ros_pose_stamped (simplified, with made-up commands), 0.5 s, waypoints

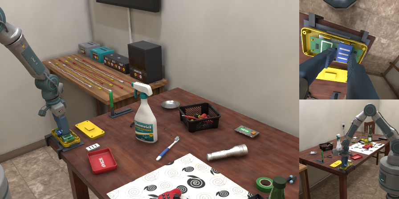R 503 -204 44, 14 -5 -99, 74 67 7, 37. Base. Camera -770 -752 780, 90 9 -42, 8 -100 -5
pose: {position: {x: 0.5031, y: -0.2040, z: 0.0444}, orientation: {x: 0.407, y: 0.910, z: 0.005, w: 0.077}}
gripper: {position: 0.0373}
base: {forward: 0.0000, left: 0.0000, turn_left: 0.000}

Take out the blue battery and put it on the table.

pose: {position: {x: 0.5033, y: -0.2044, z: 0.0435}, orientation: {x: 0.407, y: 0.910, z: 0.006, w: 0.077}}
gripper: {position: 0.0223}
